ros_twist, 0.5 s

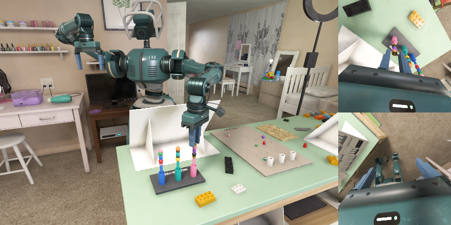R 377 -177 404, 0 0 -100, 0 -100 0, 110. L 591 367 167, 0 0 -100, 88 -47 0, 23. Base. Camera 1194 407 504, -91 -21 -35, -22 98 -1

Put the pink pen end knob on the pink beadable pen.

right_twist: {linear: {x: 0.000, y: 0.000, z: 0.000}, angular: {x: 0.00, y: 0.00, z: 0.00}}
right_gripper: {position: 0.110}
left_twist: {linear: {x: -0.002, y: 0.000, z: 0.026}, angular: {x: 0.00, y: 0.00, z: 0.00}}
left_gripper: {position: 0.023}
cmd_vel: {linear: {x: 0.000, y: 0.000}, angular: {z: 0.000}}
